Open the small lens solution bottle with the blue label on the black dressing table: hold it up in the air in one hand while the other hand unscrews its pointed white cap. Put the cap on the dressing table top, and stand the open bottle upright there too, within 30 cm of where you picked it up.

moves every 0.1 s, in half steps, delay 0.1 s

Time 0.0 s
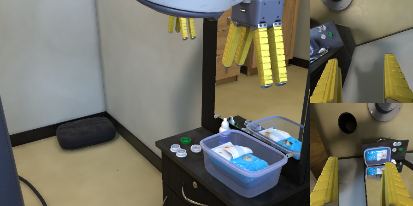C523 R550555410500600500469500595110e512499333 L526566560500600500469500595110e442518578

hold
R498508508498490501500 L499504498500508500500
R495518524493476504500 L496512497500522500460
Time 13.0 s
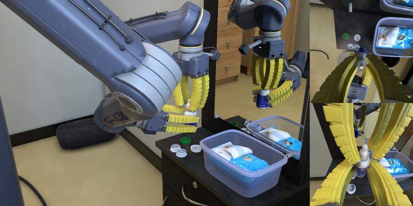C523 R527610476589529536537500407032e499547386 L526599475500600500552501415025e453553518

L500500500500604500500
L499500498500604500500
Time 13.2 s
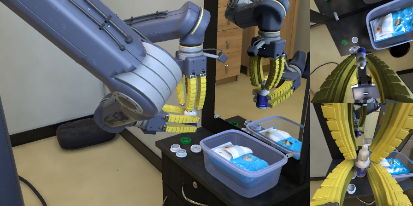C523 R527610476589529536537500407032e499547386 L526599475500600501508501400025e454551520

L500498500497604499500e503492514
L500500500498602501475e504494511
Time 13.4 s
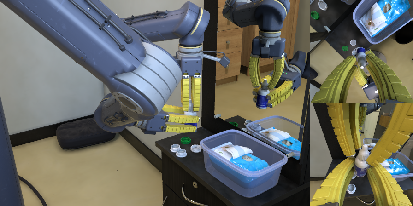C523 R527610476589529536537500407032e499547386 L526598475500600500481500402025e455550522

L500502500498584501500e503494510
L500500500500560500500e504494507
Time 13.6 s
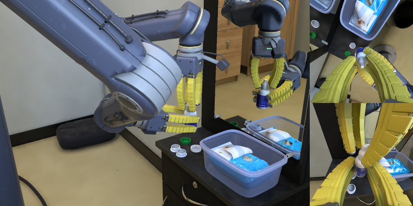C523 R527610476589529536537500407032e499547386 L526599475500600500450500413021e455549523

L500498500500534500500
hold
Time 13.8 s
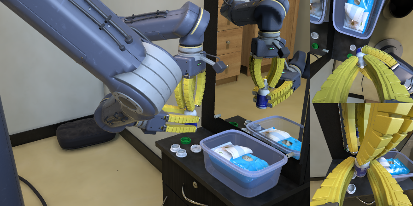C523 R527610476589529536537500407032e499547386 L526599475500600500439500421006e456549523

hold
L501500502500496500500
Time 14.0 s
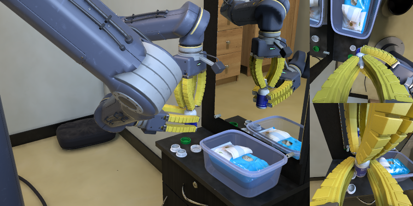C523 R527610476589529536537500407032e499547386 L526599475500600500438500422005e456549523

L501500502500464500500
L501500502500424500500
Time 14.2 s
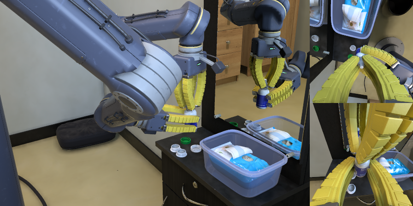C523 R527610476589529536537500407032e499547386 L526599475500600500445500417004e456549523

L501498502500398500500e490512487
L501498502502392499500e490514483
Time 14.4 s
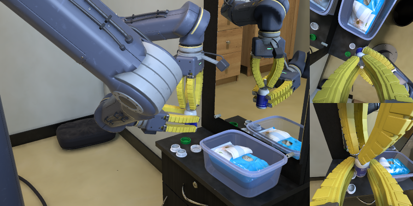C523 R528610476589529536537500407032e499547386 L526598475500600499487499401004e455550522

L500500500502390499500e490514483
L500500500502390499500e491512484
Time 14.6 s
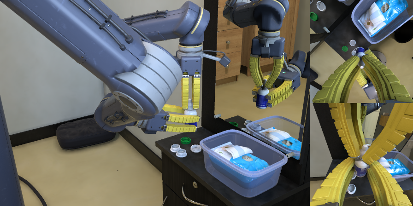C523 R527610476589529536537500407032e499547386 L526598475500600500516500401004e454551520

L499498503500390500500e492512482
L499498503501392502500e493512479
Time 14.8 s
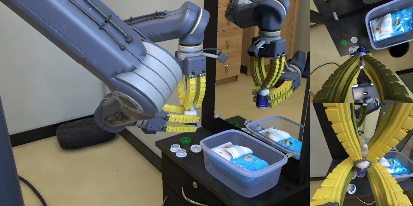C523 R527610476589529536537500407032e499547386 L526598475501600500553499415004e453553519

L501500502501392502500e494512476
L501500502501392502500e493512474
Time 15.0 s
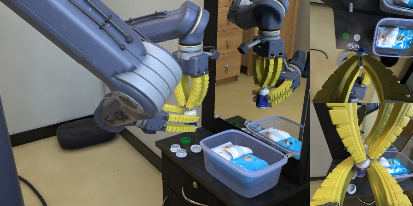C523 R527610476589529536537500407032e499547386 L526598475500600499581499441004e452554516

L500498500501392502500e492514473
L500498500501390502500e490514469
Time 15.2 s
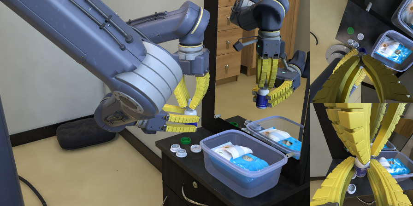C523 R527610476589529536537500407032e499547386 L526598475500600499597500476004e451556513

L500498500501392502500e489514465
L500500500501392502500
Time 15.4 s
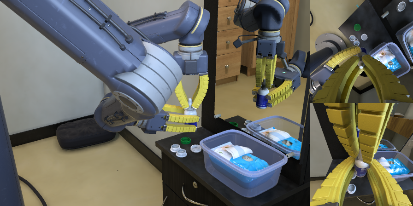C523 R527610476589529536537500407032e499547386 L526598475500600500597500524004e449557510

L500498500501392502500
L500498500501390502500
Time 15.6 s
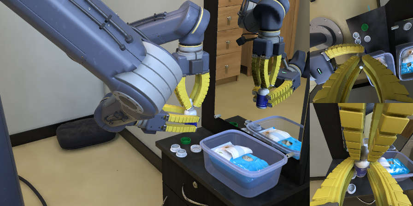C523 R527610476589529535537500407032e499547386 L526598475500600500581500559004e448558506

L500498500500392500500
L500500500502394499500
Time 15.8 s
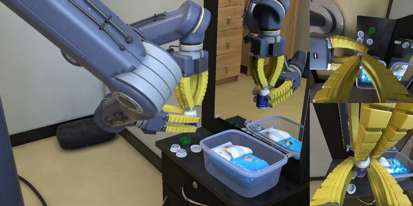C523 R527610476589529536537500407032e499547386 L526598475500600499553501585004e447560501

L498496501502426499500
L500492500500468500500
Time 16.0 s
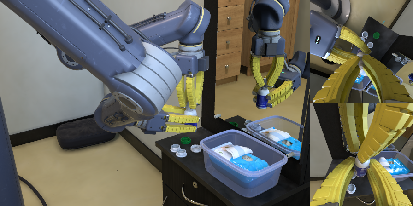C523 R527610476589529536537500407032e499547386 L526598475500600500534500594004e446561497

L500492500500494500500
hold
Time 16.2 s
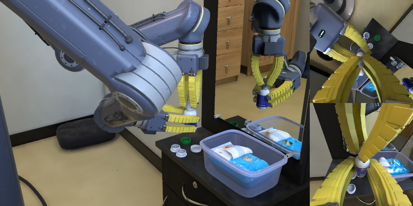C523 R527610476589529536537500407032e499547386 L526597475500600500531500595004e446561496

hold
hold
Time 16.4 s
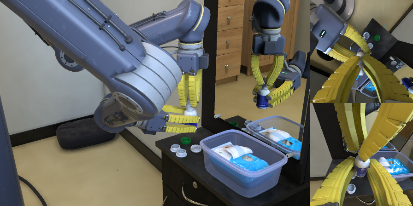C523 R527610476589529536537500407032e499547386 L526597475500600500531500595004e446561496

L500492500
L500482500
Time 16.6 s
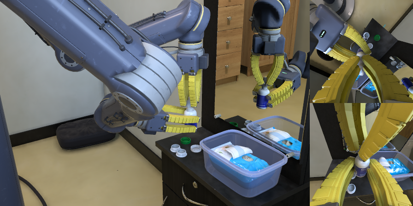C523 R527610476589529536537500407032e499547386 L526595475500600500531500595004e446561496

L500474500
L500472500e506494490
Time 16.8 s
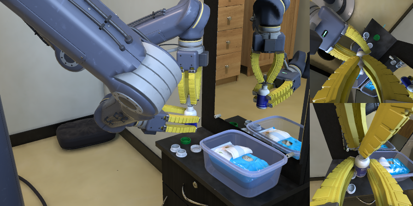C523 R527610476589529536537500407032e499547386 L526593475500600500531500595004e446560494

L499476503500510500500e509494511
L497480506501520502500e511492535
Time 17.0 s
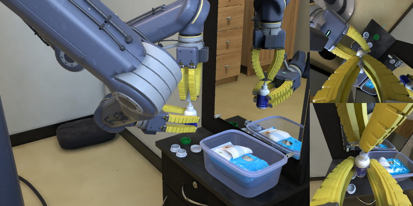C523 R527610476589529536537500407032e499547386 L526591475501600500534500594004e447560495

L492484514501530502500e509494552
L486486524500534500500e502496565
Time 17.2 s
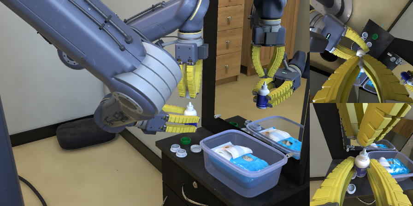C523 R527610476589529536537500407032e499547386 L525589476500600501543499590004e448559500

L480492534498538501500e498494583
L475498541498540501500e496490599
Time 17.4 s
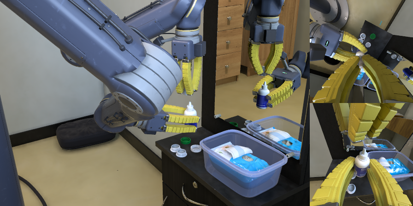C523 R527610476589529536537500407032e499547386 L524588480501600501555499584004e448559508

L471506546498540501500e491488603
L469514547498540501500e486488597
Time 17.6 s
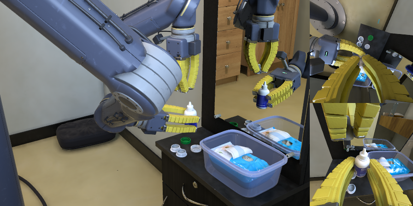C523 R527610476589529536537500407032e499547386 L520588485501600501569499573004e447558518

L469528547499540503500e478490588
L472538543499540503500e476492575
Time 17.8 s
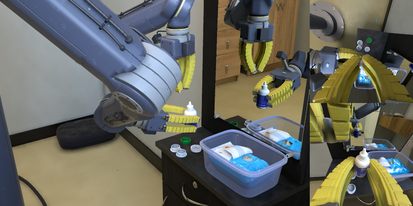C523 R527610476589529536537500407032e499547386 L517592490500600501578499562004e445557527

L475550541498540501500e467504551
L478558538497540499500
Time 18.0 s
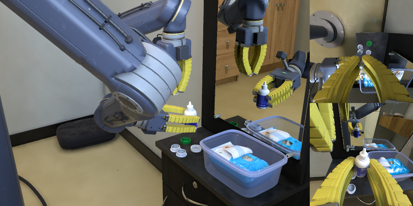C523 R527610476589529536537500407032e499547386 L514597494500600500587500550004e442557533

L480570530500540500500
L484580525500540500500
